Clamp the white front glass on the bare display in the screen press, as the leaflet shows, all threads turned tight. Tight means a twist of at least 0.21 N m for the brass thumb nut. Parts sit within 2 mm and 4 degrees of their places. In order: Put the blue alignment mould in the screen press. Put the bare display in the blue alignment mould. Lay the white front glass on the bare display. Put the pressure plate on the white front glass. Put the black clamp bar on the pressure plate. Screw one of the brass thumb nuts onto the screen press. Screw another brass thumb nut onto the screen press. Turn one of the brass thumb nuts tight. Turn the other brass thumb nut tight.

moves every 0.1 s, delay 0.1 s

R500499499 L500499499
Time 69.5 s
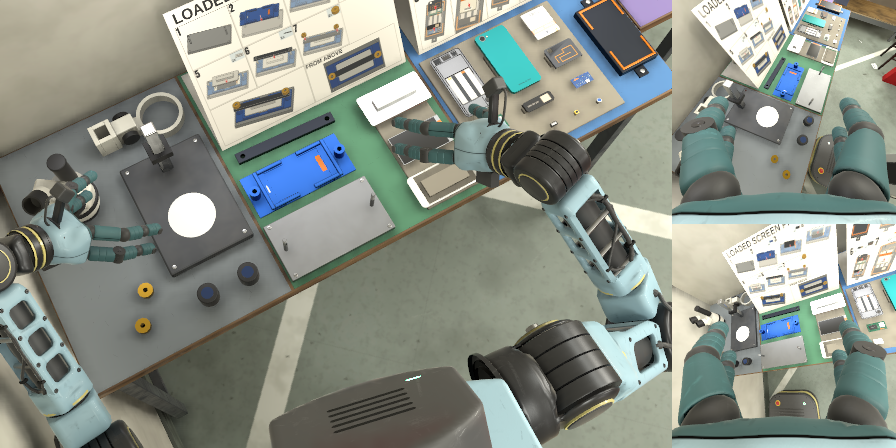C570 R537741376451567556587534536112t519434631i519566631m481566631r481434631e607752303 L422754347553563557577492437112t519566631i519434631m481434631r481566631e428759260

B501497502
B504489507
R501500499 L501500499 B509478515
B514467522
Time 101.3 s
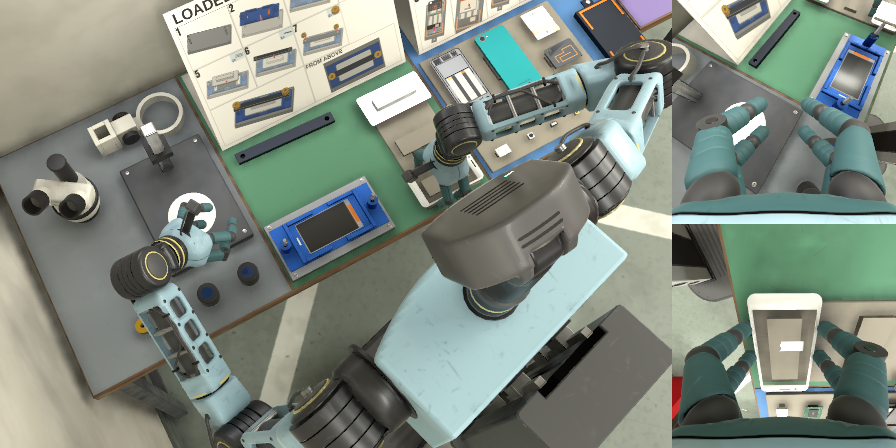C570 R550833395500600501450499586066t518460631i519542631m481542631r481460631e623759410 L448810363536571561586500449034t519525631i519475631m481475631r481525631e470799272

R487469494499476501500
R479467491499462501500
R474470488499451501500
R471475486499446501500
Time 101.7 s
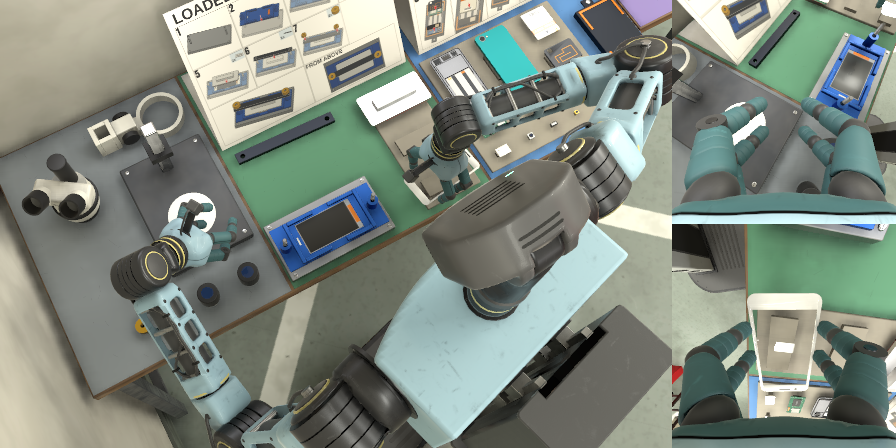C570 R547825394499600500433499575066t518460631i519542631m481542631r481460631e621759411 L449810363536571561586500449034t519525631i519475631m481475631r481525631e470799272

R470480486499445501500
R470484486498445501500
R470487486498445500500e460515510
R470490486498444500500
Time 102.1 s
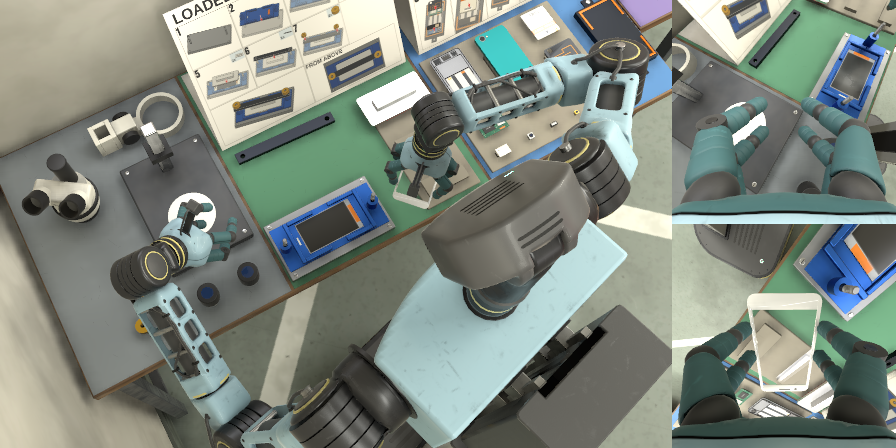C570 R537818389498600498403499525066t518460631i519542631m481542631r481460631e611766414 L448810363536571561586500449034t519525631i519475631m481475631r481525631e470799272

R470491486498444500500
R470493486498444500500
R470495487498445499500
R470497486499445499500
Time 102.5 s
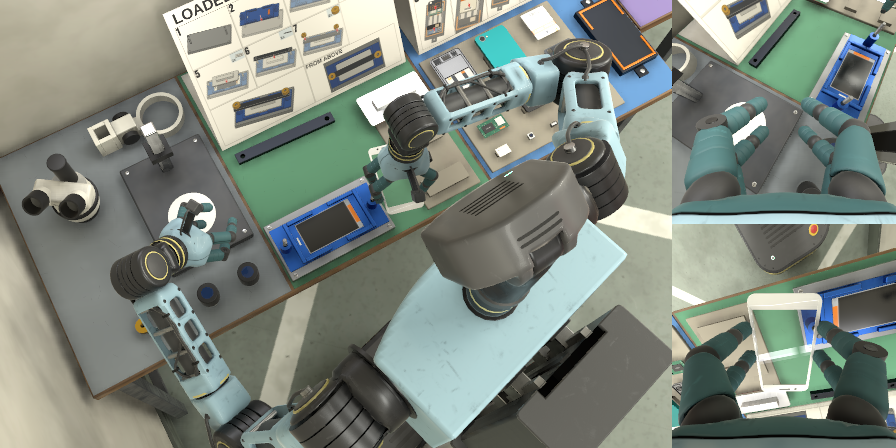C570 R528815385501600495406499465066t518460631i519542631m481542631r481460631e598770416 L448810363536571561586500449034t519525631i519475631m481475631r481525631e470799272

R470499486499445499500
R470500486499445499500
R470502486499444499500e455495500
R470504486499444499500e455487501
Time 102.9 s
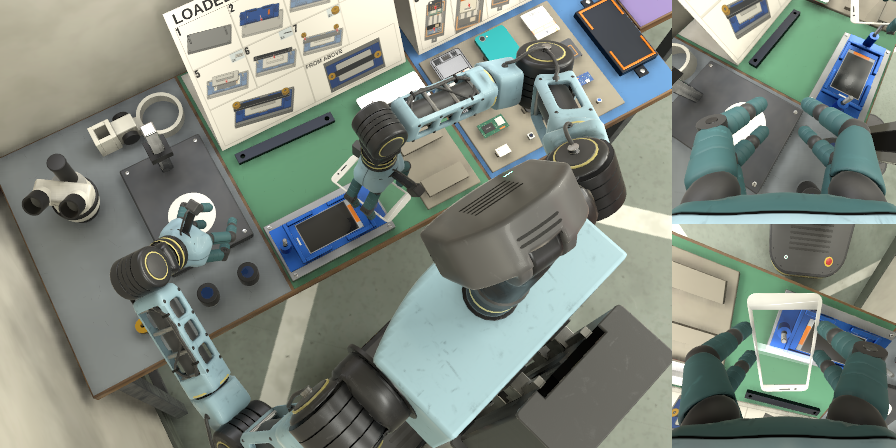C570 R517815380506600495449499414066t518460631i519542631m481542631r481460631e580771416 L448810363536571561586500449034t519525631i519475631m481475631r481525631e470799272

R470507486500444499500e456486499
R471511486500445498500
R471518487501446498500
R473525487500449499500
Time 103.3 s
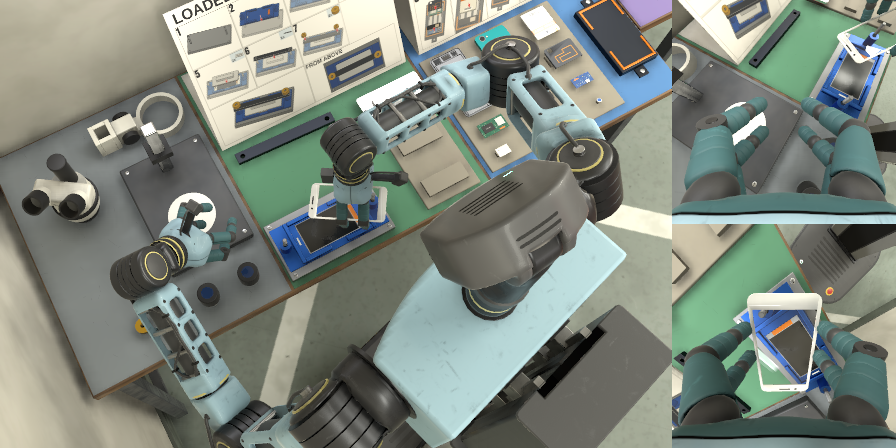C570 R508817376510599500507499400066t518460631i519542631m481542631r481460631e566768415 L448810363536571561586500449034t519525631i519475631m481475631r481525631e470799272

R480528490500461499500
R487527493500474500500
R494519496
R499511498500494501500
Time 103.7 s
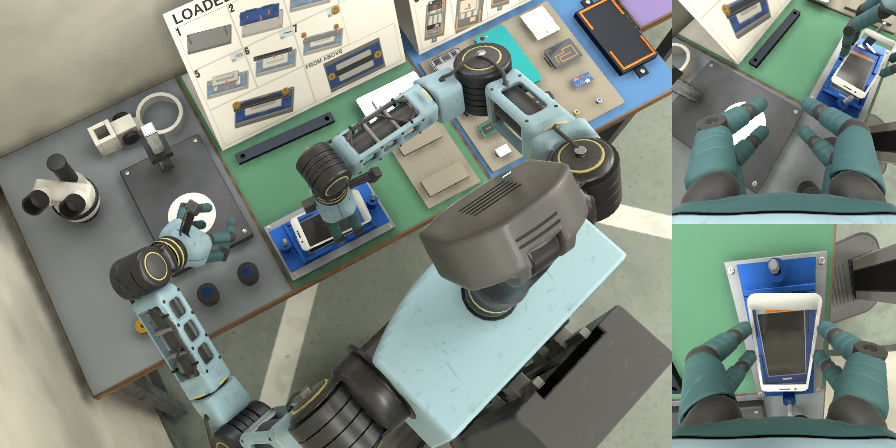C570 R501826373511599504547499412066t518460631i519542631m481542631r481460631e560769411 L448810363536571561586500449034t519525631i519475631m481475631r481525631e470799272

hold
hold
R501500500
hold
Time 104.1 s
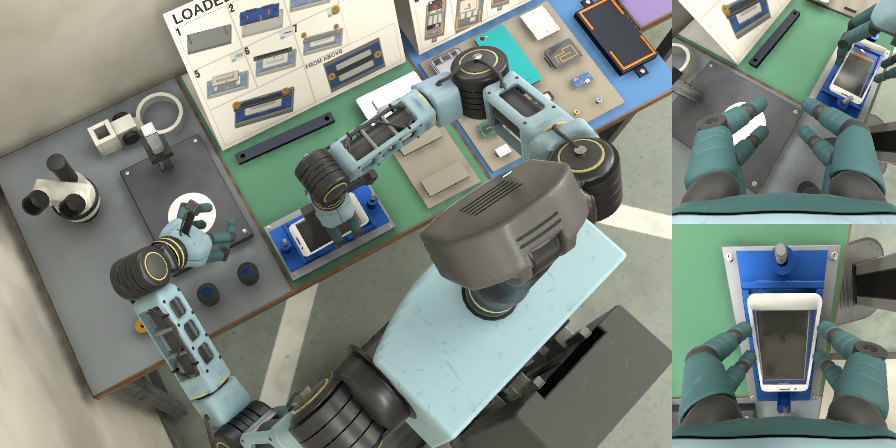C570 R501828373510599505549499413066t518460631i519542631m481542631r481460631e560769411 L448810363536570561586500449034t519525631i519475631m481475631r481525631e470799272

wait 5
R501501500
R502502501
R502504501
R501505501
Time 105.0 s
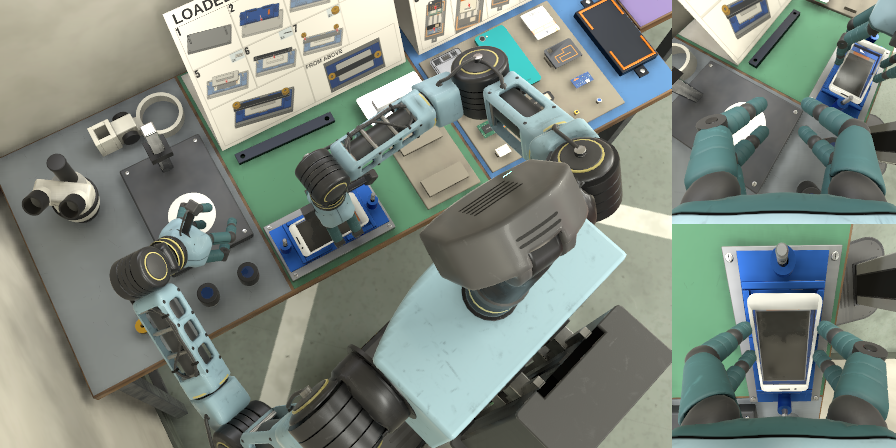C570 R501828373510599505549499413066t518460631i519542631m481542631r481460631e560769411 L448810363536570561586500449034t519525631i519475631m481475631r481525631e470799272

R501504500
hold
hold
hold
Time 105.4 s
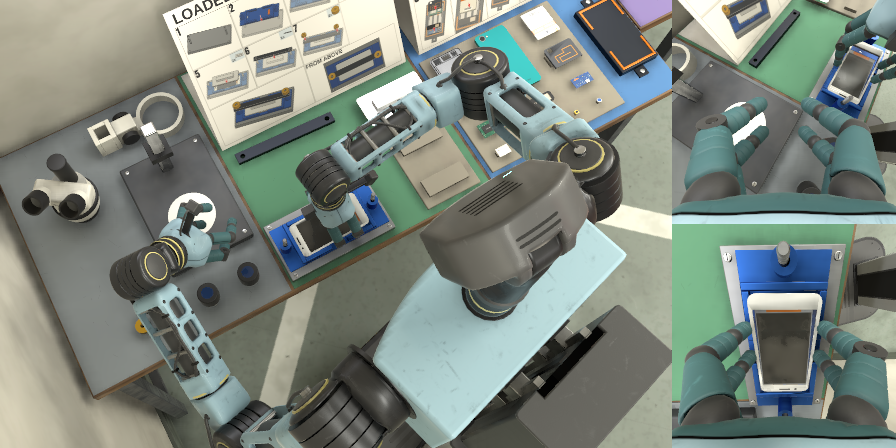C570 R501829373510599505549499413066t518460631i519542631m481542631r481460631e560770411 L448810363536570561586500449034t519525631i519475631m481475631r481525631e470799272

hold
hold
hold
R502499500
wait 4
R500500500
Rt500502500i500496500m500497500r500503500
Rt500501500i500499500m500499500r500501500
R500500500t500499500i500501500m500501500r500499500
Rt500497500i500503500m500503500r500497500
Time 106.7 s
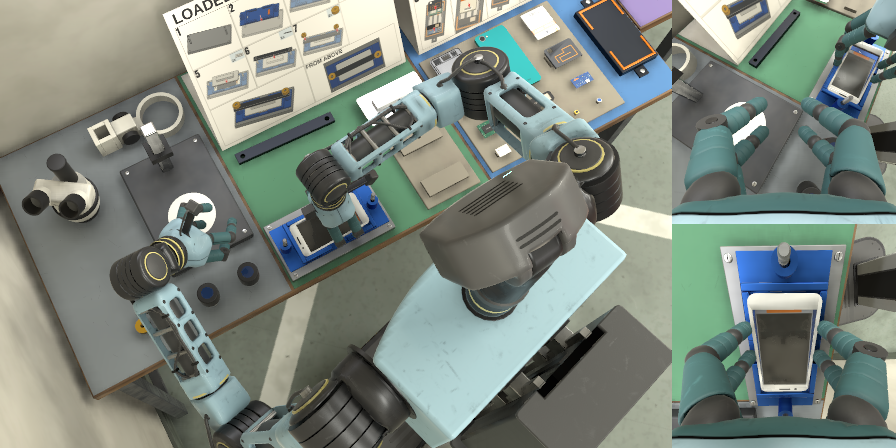C570 R501829373510599505549499413066t518460631i519542631m481542631r481459631e561770411 L448810363536570561586500449034t519525631i519475631m481475631r481525631e470799272

Rt500494500i500505500m500505500r500495500
Rt500495500
Ri500502500m500502500
Rm500501500r500498500
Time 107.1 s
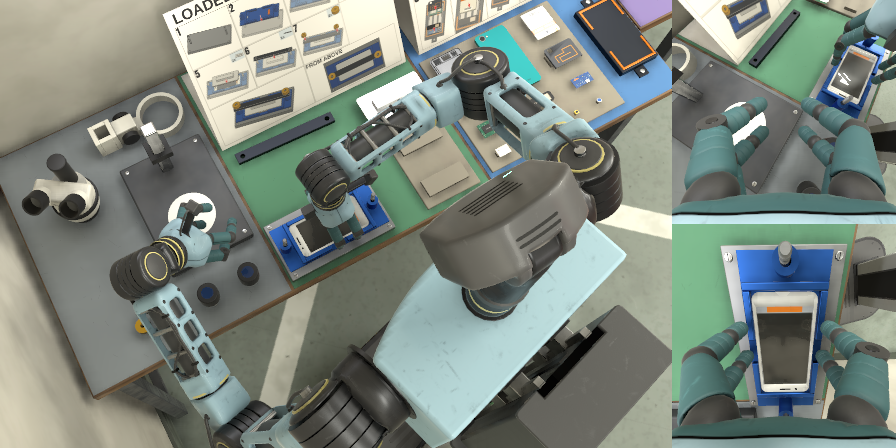C570 R501829373510599505549499413076t518454631i519547631m481546631r481455631e560770411 L448810363536570561586500449034t519525631i519475631m481475631r481525631e470799272

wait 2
R501499499
R501495499
R501490500t500506500i500494500m500494500r500505500
R504478506500499501500t500512500i500488500m500488500r500511500
R508468515t500512500i500488500m500488500r500511500
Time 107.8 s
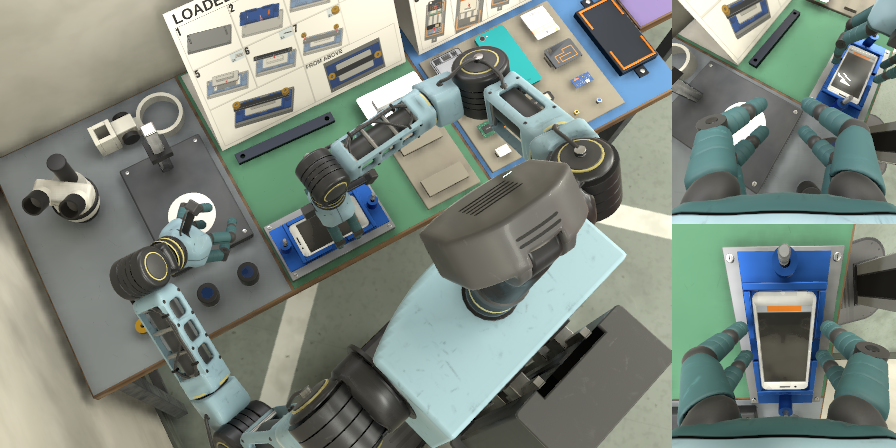C570 R501827374510599505550499413067t518459631i519542631m481542631r481458631e561769412 L448810363536570561586500449034t519525631i519475631m481475631r481525631e470799272

R515463533499499502500t500512500i500488500m500488500r500511500
R523466550499500502500t500511500i500488500m500488500r500512500
R529476564499500503500t500502500i500497500m500497500r500503500
R533485572499500503500t500504499i500494499m500494499r500506499
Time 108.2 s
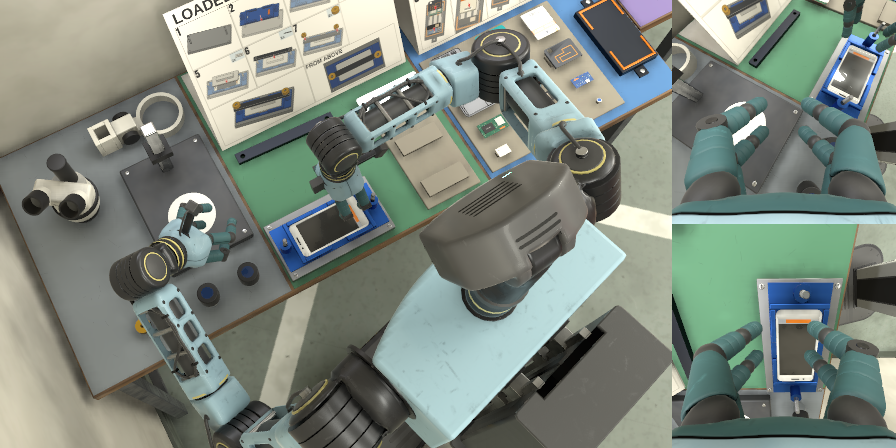C570 R506816387507600503550499413041t518472631i519530631m481530631r481470632e571763418 L448810363536570561586499449034t519525631i519475631m481475631r481525631e470799272

R534494575499500503500t500501500i500499500m500499500r500502500
R535500576499500503500t500505499i500494499m500494499r500507499
R534505576499500503500t500502500i500497500m500497500r500504500
R535509575499500503500t500503499i500495499m500495499r500505499
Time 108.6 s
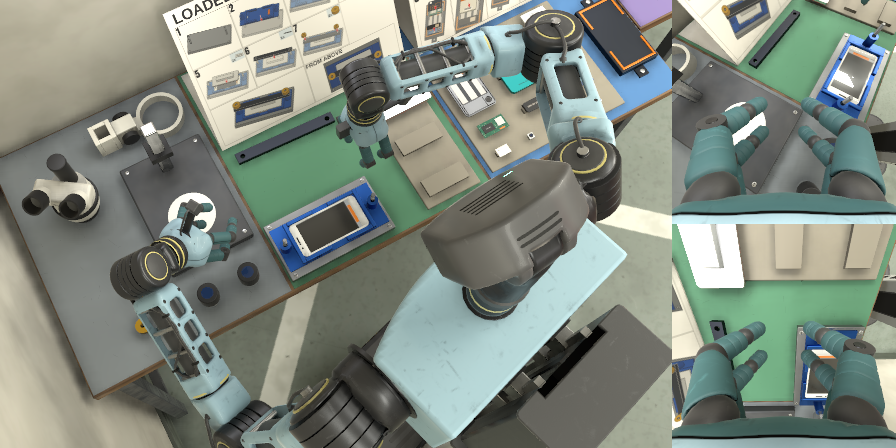C570 R516816411504600501550499414035t518475630i519526631m481526631r481474631e590758421 L448810363536570561586500449034t519525631i519475631m481475631r481525631e470799272

R534511575499500503500t500499500i500501500m500500501r500501500
R532514571500500503500t500503500i500496499m500496499r500505499
R527514559t500499500i500500501m500500501r500500501
R521514545500500502500t500502500i500496500m500496499r500504499
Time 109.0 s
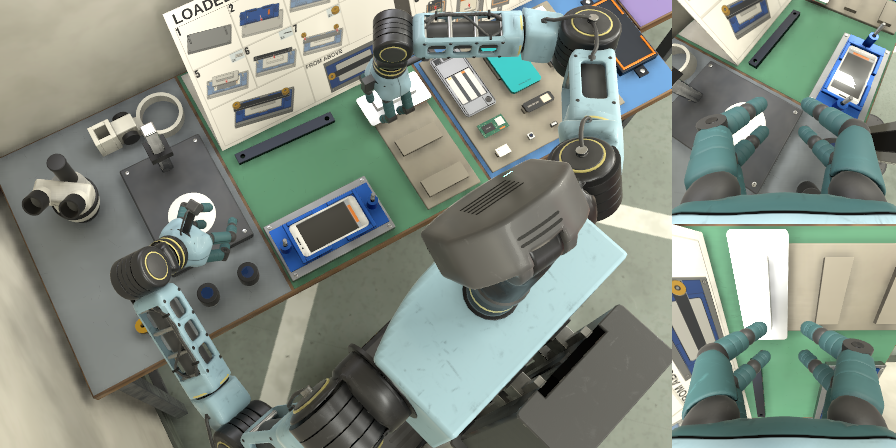C570 R525819431501600500550499414032t518476630i519524630m481524631r481477630e599756421 L448810363536571561586500449034t519525631i519475631m481475631r481525631e470799272

R513510526t500499501i500501501m500501501r500497501
Rr500498500
R502502503
hold
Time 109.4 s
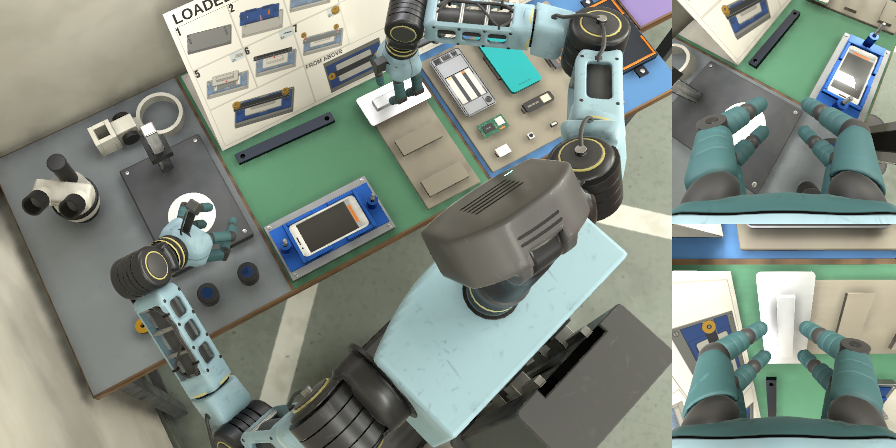C570 R529822440500600499550500414033t518475631i519524631m481524631r481476631e602755420 L448810363536571561586500449034t519525631i519475631m481475631r481525631e470799272

R500499499m500501500
hold
hold
hold
R499499498
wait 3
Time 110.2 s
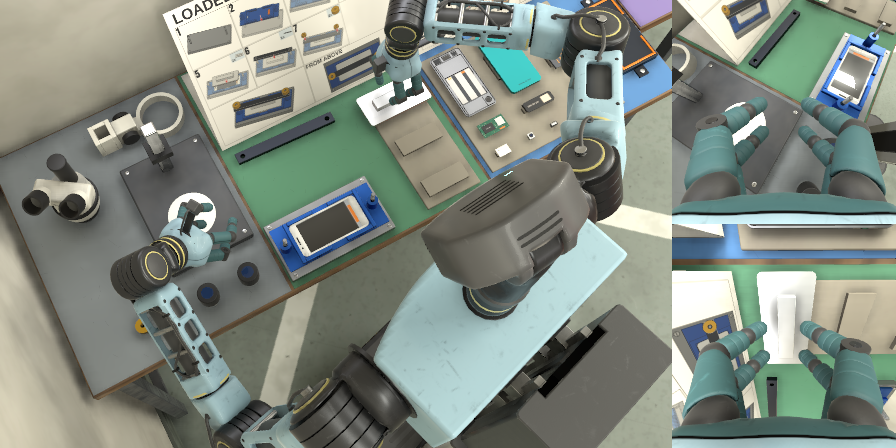C570 R529822440500600500550500414033t518475631i519524631m481525631r481475631e602756420 L448810363536571561586500449034t519525631i519475631m481475631r481525631e470799272

hold
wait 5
R501506498
R502513497501501500500e499501500
R503517497
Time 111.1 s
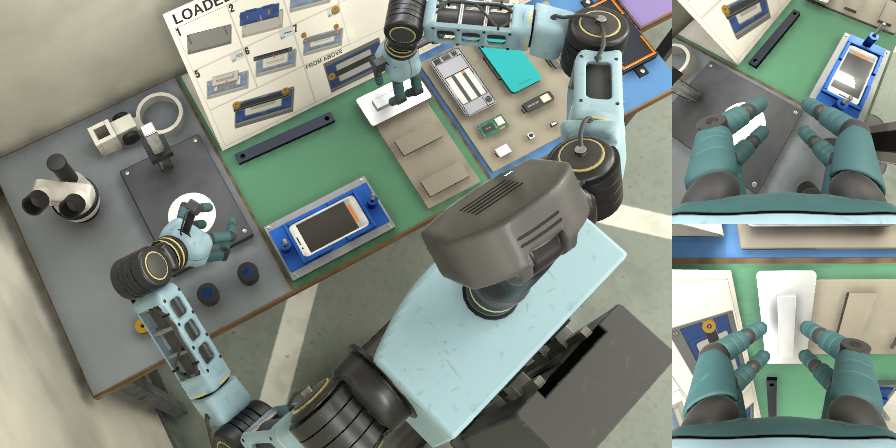C570 R529824440500600500550500414033t518475631i519524631m481525631r481475631e602756420 L448810363536571561586500449034t519525631i519475631m481475631r481525631e470799272

R502515498
R502513499
R501511499
R501508499
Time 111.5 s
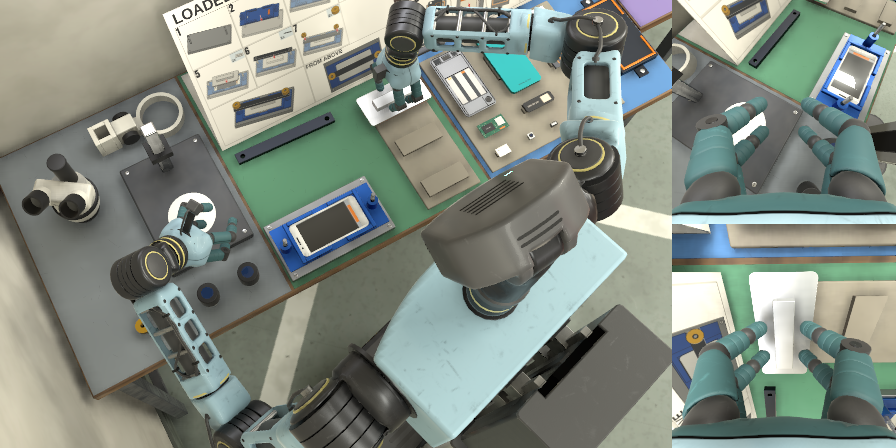C570 R529829440500600500550500413033t518475631i519524631m481525631r481475631e602757420 L448810363536571561586500449034t519525631i519475631m481475631r481525631e470799272

hold
R500501499
Rt500507500i500494500m500493500r500505500
Rt500502500i500498500m500497500r500502500
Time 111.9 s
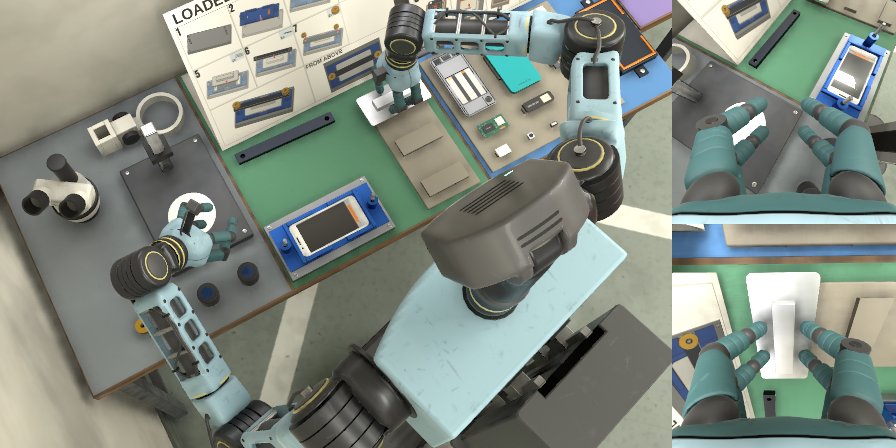C570 R529830440500600500550500413033t518475631i519524631m481525631r481475631e601757420 L448810363536571561586500449034t519525631i519475631m481475631r481525631e470799272

Rt500506498i500492498m500491498r500508498
Rt500506500i500495500m500494500r500504500
Rt500505500r500504500
Rt500503501i500497501m500501501r500503501
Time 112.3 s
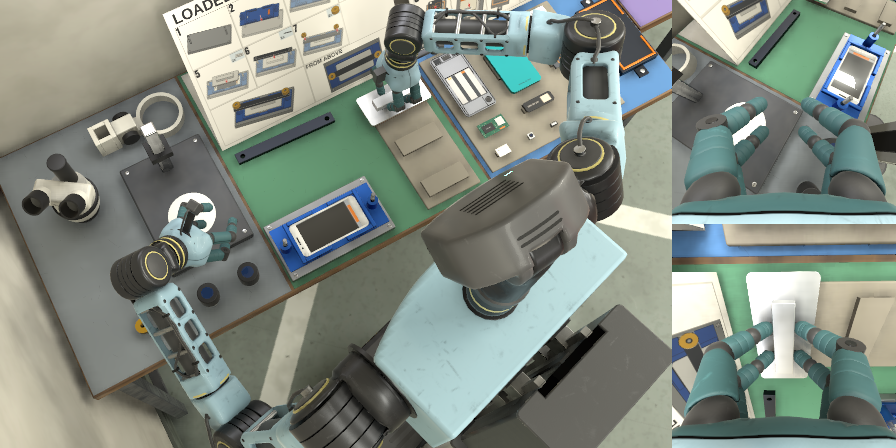C570 R529830440500600500550500413020t518482631i519518631m481518631r481481630e601757420 L448810363536571561586500449034t519525631i519475631m481475631r481525631e470799272

Rt500498500i500501500m500502500r500501501
Rt500505498i500494497m500493497r500505498
Rt500509497i500487495m500486495r500511496
Rt500512496i500483494m500481493r500515494
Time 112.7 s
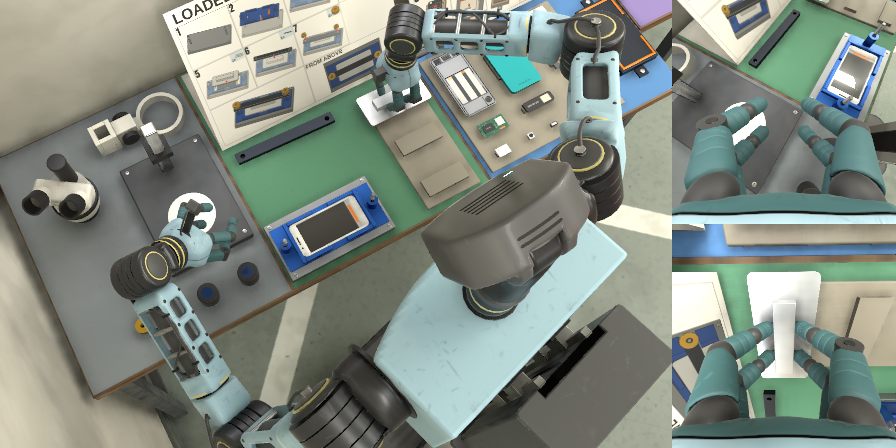C570 R529830440500600500550500413018t518483631i519517631m481517631r481483631e601757420 L448810363536571561586500449034t519525631i519475631m481475631r481525631e470799272

Ri500484494m500483494
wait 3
R501496499
R500492498
R497488493
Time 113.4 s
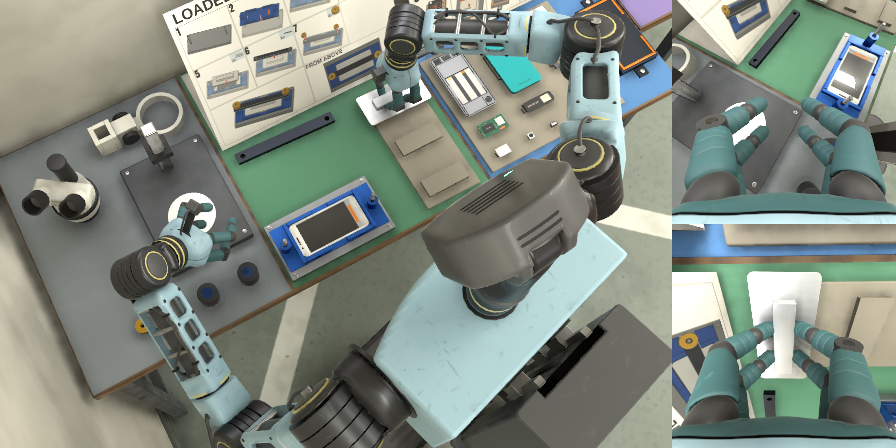C570 R529830440500600500550500413017t518484631i519517631m481516631r481483631e601757420 L448810363536571561586500449034t519525631i519475631m481475631r481525631e470799272

R493484485
R487479471
R480474457
R475472446
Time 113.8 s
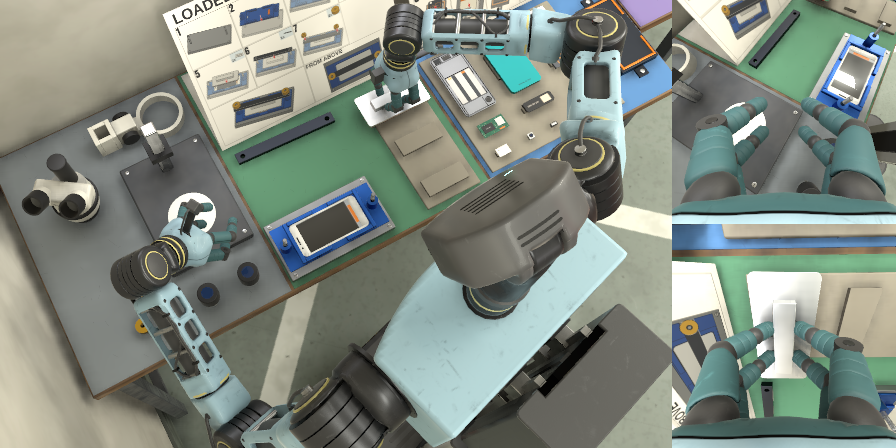C570 R527825435500600501550501413017t518484631i519517631m481516631r481483631e601756420 L449810363536571561586500449034t519525631i519475631m481475631r481525631e470799272

R472473441
R471475438
R470476437
R470479435e460505502
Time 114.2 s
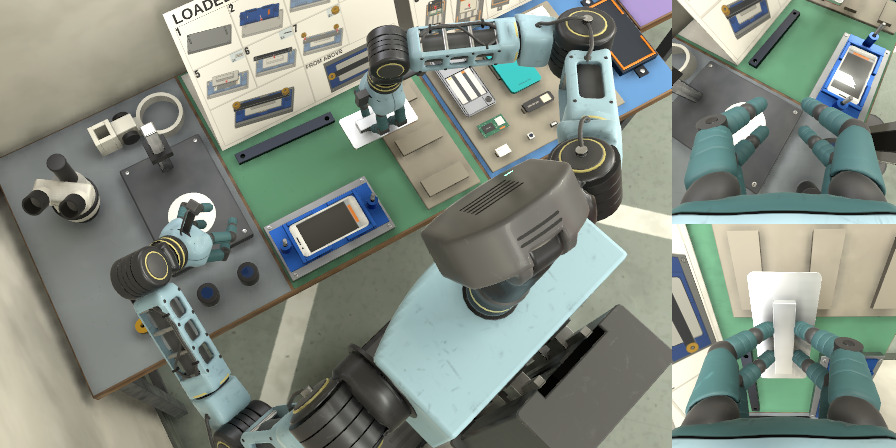C570 R519818419500600501550501413017t518484631i519517631m481516631r481483631e596757421 L448810363536571561586500449034t519525631i519475631m481475631r481525631e470799272

R470482435e456505500
R470486434500501500500e452508497
R470492434e448509493
R470500434
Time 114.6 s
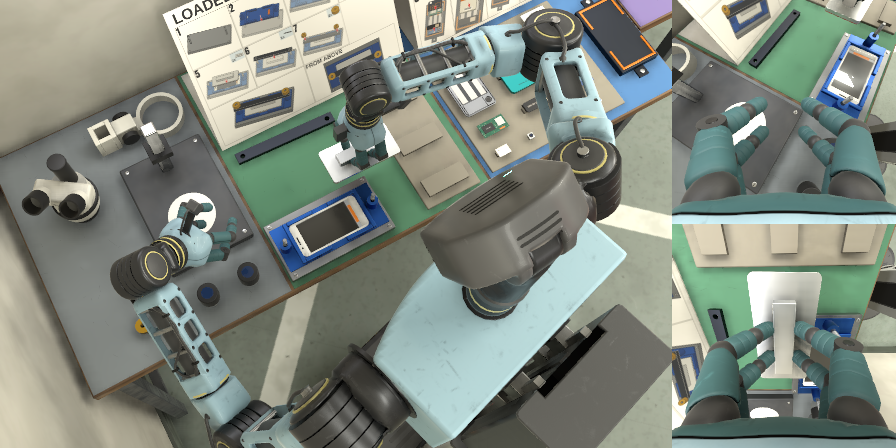C570 R510812399500600501549501413017t518484631i519517631m481516631r481483631e583759421 L448810363536571561586500449034t519525631i519475631m481475631r481525631e470799272

R471509436
R475523444
R480534455
R487537471
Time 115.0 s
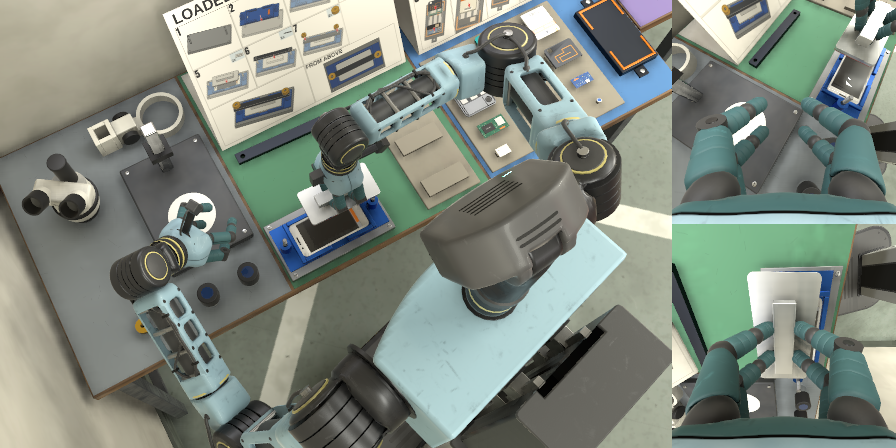C570 R500815377500600501549501413017t518484631i519517631m481516631r481483631e564765415 L448810363536571561586500449034t519525631i519475631m481475631r481525631e470799272

R494533484
R498521493
hold
R501503499
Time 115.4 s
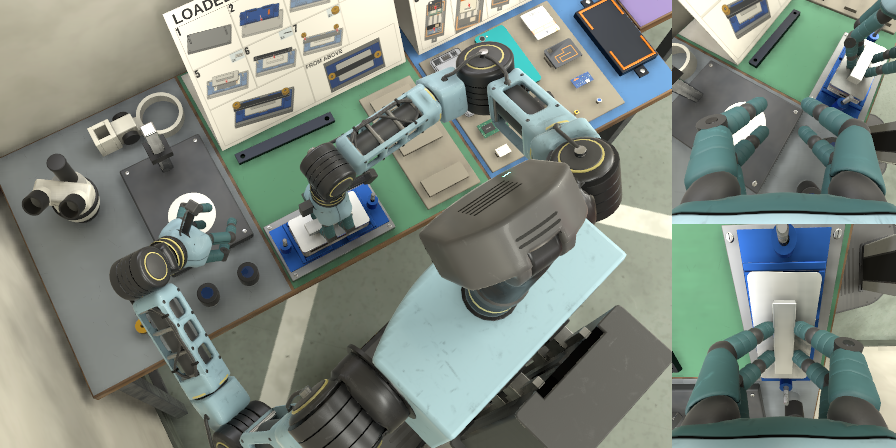C570 R498825371500600501549501413017t518484631i519517631m481516631r481483631e562768412 L448810363536571561586500449034t519525631i519475631m481475631r481525631e470799272

hold
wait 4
R502500500
hold
hold
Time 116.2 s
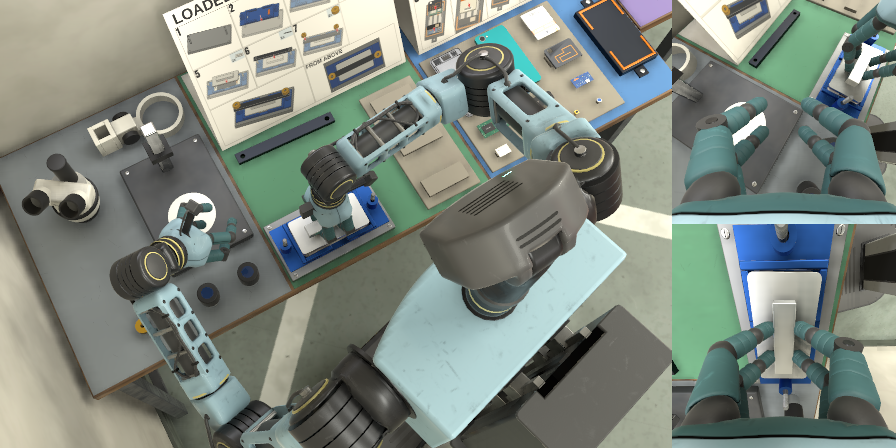C570 R498826371500600501549501413017t518484631i519517631m481516631r481483631e562769412 L448810363536570561586500449034t519525631i519475631m481475631r481525631e470799272

hold
R501499500
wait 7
R501500499500499500500
R502502499499498500500
R502504499
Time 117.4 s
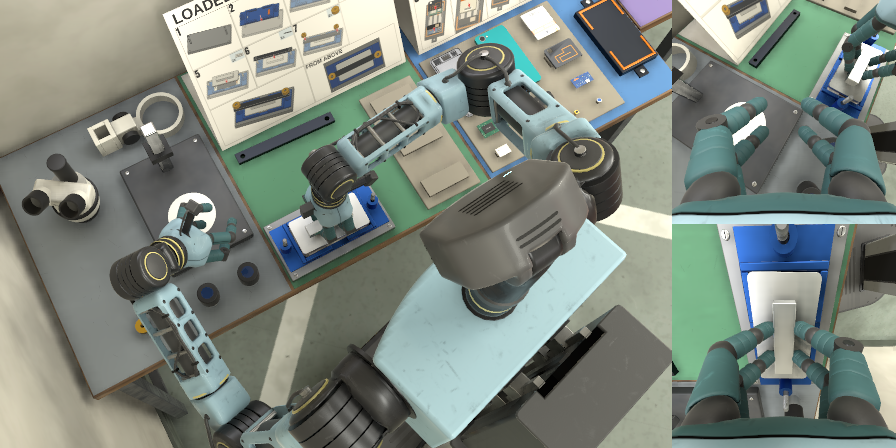C570 R498826371500600501549501413017t518484631i519517631m481516631r481483631e562769412 L448810363536570561586500449034t519525631i519475631m481475631r481525631e470799272

R502505499499498500500
R501504500500499500500
hold
hold
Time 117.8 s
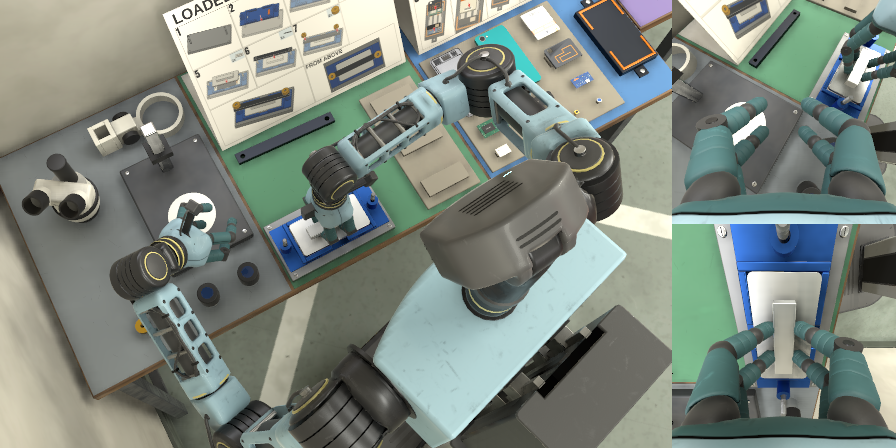C570 R498828371500600500551500414017t518484631i519517631m481516631r481483631e563770412 L448810363536570561586500449034t519525631i519475631m481475631r481525631e470799272

hold
Rt500505498i500492497m500492497r500507497
Rt500501500i500501500m500501500r500501500
Rt500498500i500502500m500502500r500498500
R501500499t500496500i500504500m500504500r500496500
R501500499t500493500i500506500m500506500r500493500
Rt500494500m500506500
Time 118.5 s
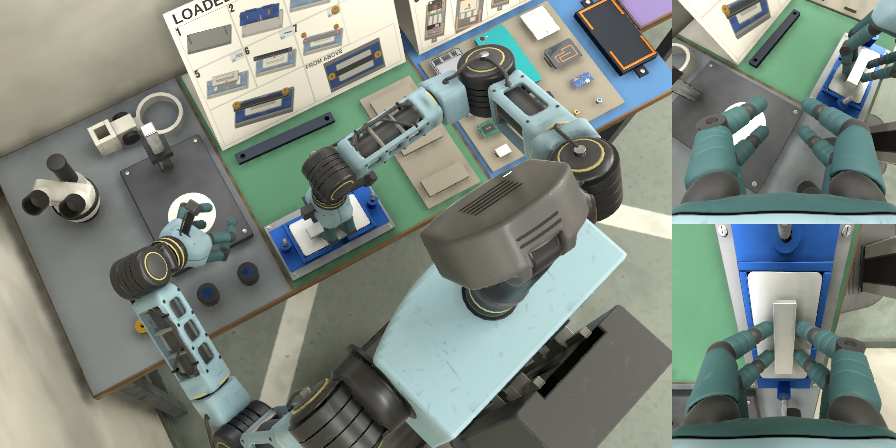C570 R498828371500600500551500414021t518482631i519519631m481519631r481481631e563770412 L448810363536570561586500449034t519525631i519475631m481475631r481525631e470799272

Ri500503500m500504500r500497500
Rt500499500
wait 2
R501497500
R501493500
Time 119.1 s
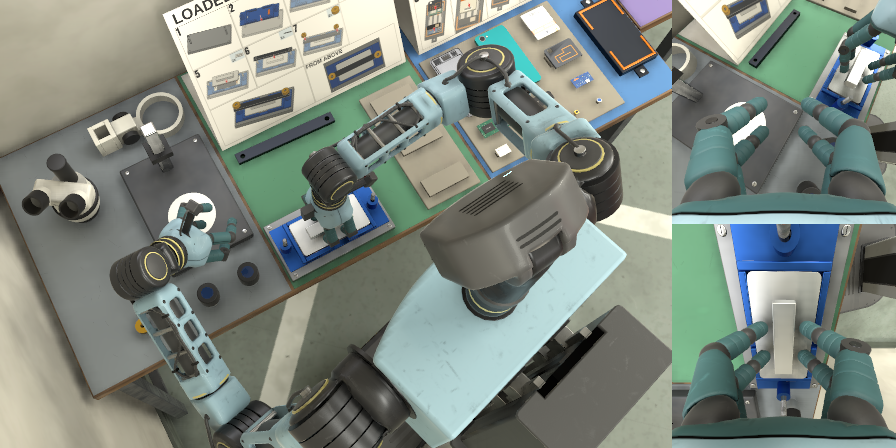C570 R498828371500600500551500414031t518476631i519524631m481524631r481476631e563770412 L448810363536570561586500449034t519525631i519475631m481475631r481525631e470799272

R498487507
R493482520
R486482539500501500500
R479487557500502500500
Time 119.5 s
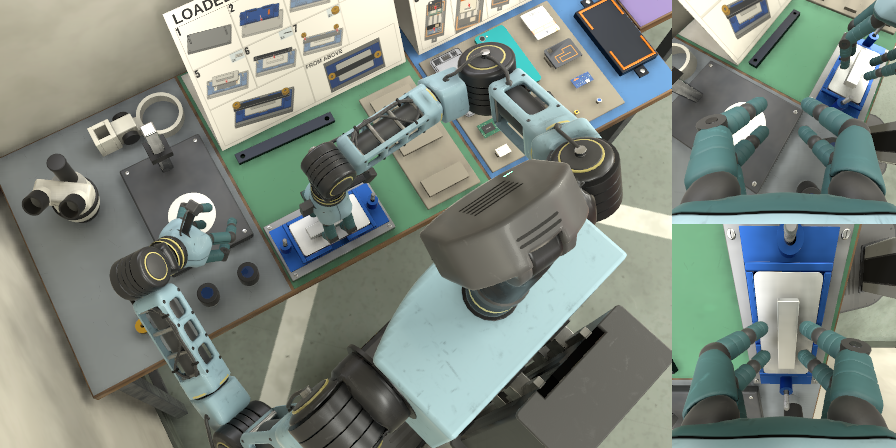C570 R497825373500600500551500414031t518476631i519524631m481524631r481476631e563768413 L448810363536570561586500449034t519525631i519475631m481475631r481525631e470799272

R474494569
R471500575500503501500
R470505577
R471509577501503501500
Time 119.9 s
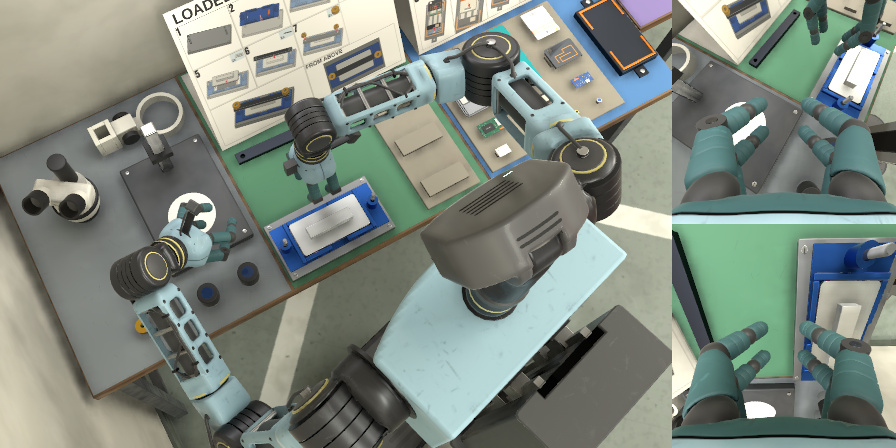C570 R488822395500600499549499413031t518476631i519524631m481524631r481476631e561763414 L448810363536571561586500449034t519525631i519475631m481475631r481525631e470799272

R475511569
R480513555
R487511537501501501500
R493507520
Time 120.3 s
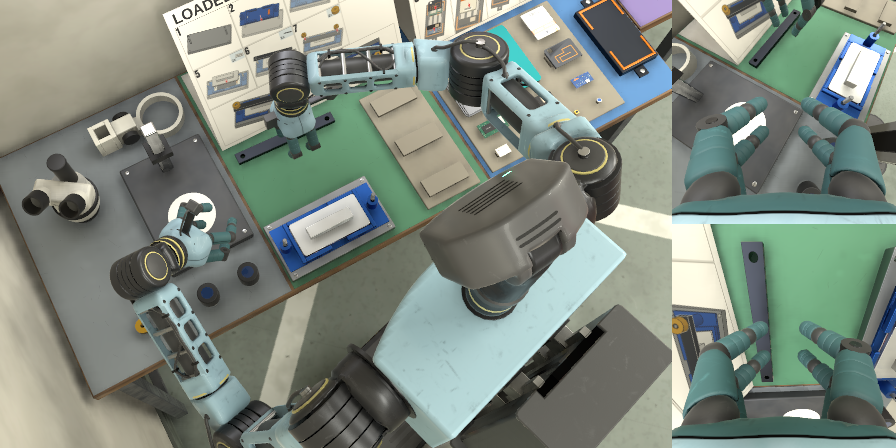C570 R480826416500600499547499412031t518476631i519524631m481524631r481476631e555762412 L448810363536571561586500449034t519525631i519475631m481475631r481525631e470799272

hold
hold
hold
hold
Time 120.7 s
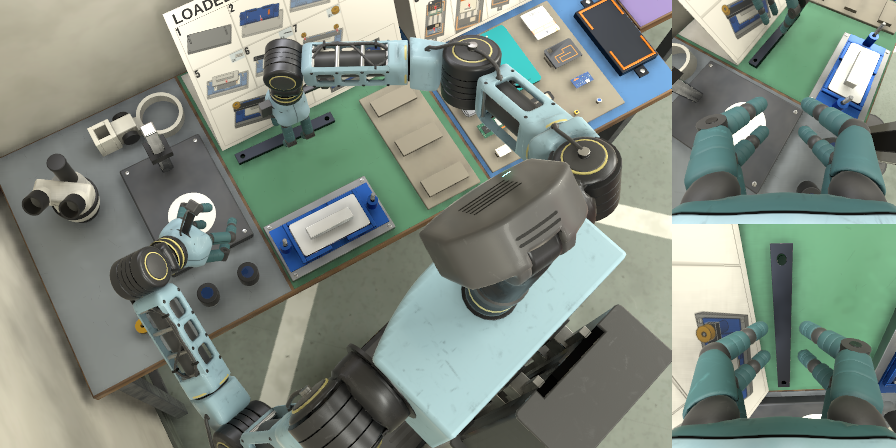C570 R478827419500600500546500411031t518476631i519524631m481524631r481476631e554762411 L448810363536571561586500449034t519525631i519475631m481475631r481525631e470799272

hold
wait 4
R502507499
R502514498
R502517498501500499500
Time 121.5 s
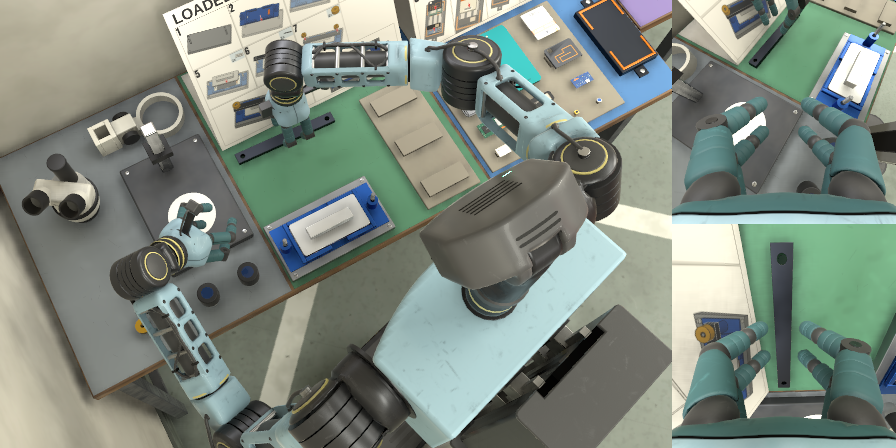C570 R478829419500600500546500411031t518476631i519524631m481524631r481476631e554763411 L448810363536570561586500449034t519525631i519475631m481475631r481525631e470799272

R502516498
R502514499
R502512499
hold
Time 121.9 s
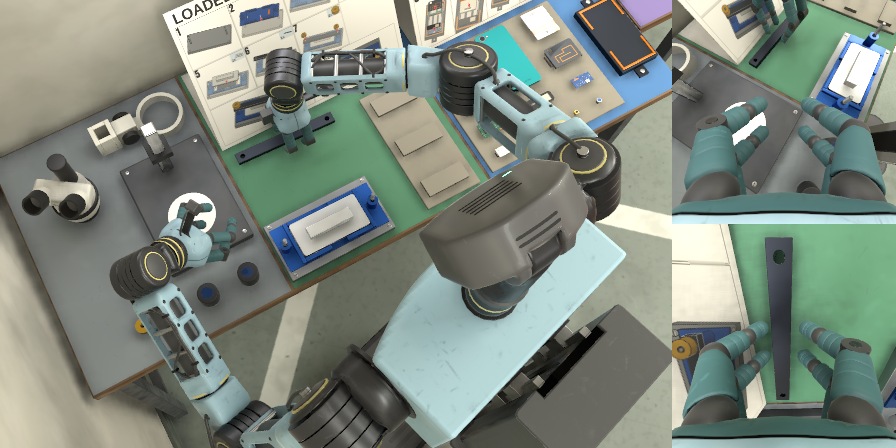C570 R478834419501600501546500411031t518476631i519524631m481524631r481476631e553764410 L448810363536570561586500449034t519525631i519475631m481475631r481525631e470799272

R501504500
hold
Rt500506500i500495500m500494500r500505500
Rt500501500i500498500m500498500r500502500
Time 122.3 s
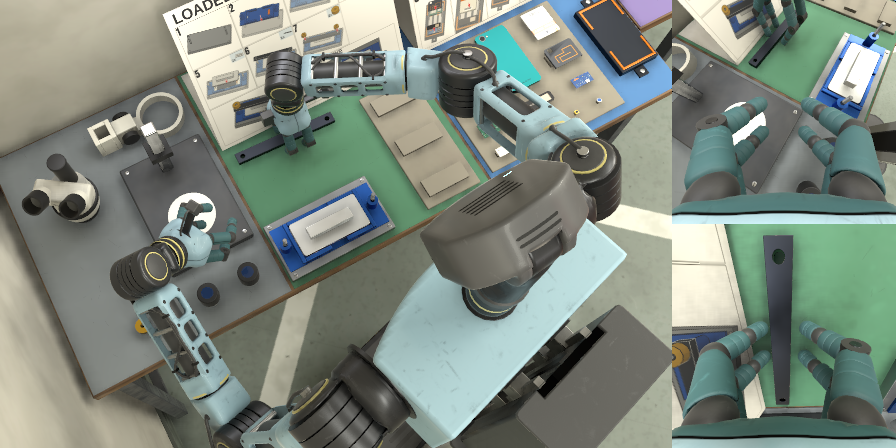C570 R479835419500600500546500411031t518476631i519524631m481524631r481476631e553765409 L448810363536570561586500449034t519525631i519475631m481475631r481525631e470799272

Rt500505499i500492498m500491498r500507498
Rt500509497i500486496m500484495r500513496
Rt500511497i500484495m500481494r500516495
Rm500487496
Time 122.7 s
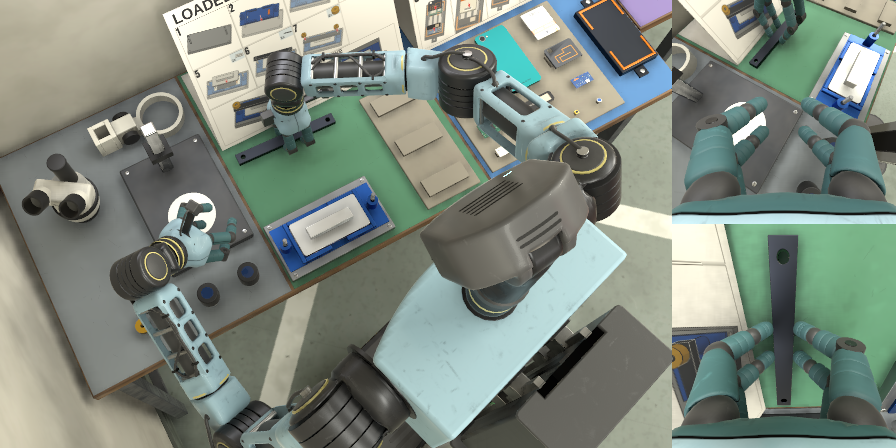C570 R479835419501600500546500411018t518482630i519517630m481517629r481482629e553765409 L448810363536570561586499449034t519525631i519475631m481475631r481525631e470799272

R501499499t500508498i500487496m500488496r500513496
Rt500508497
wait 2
R501496499
R501493498
R504488492
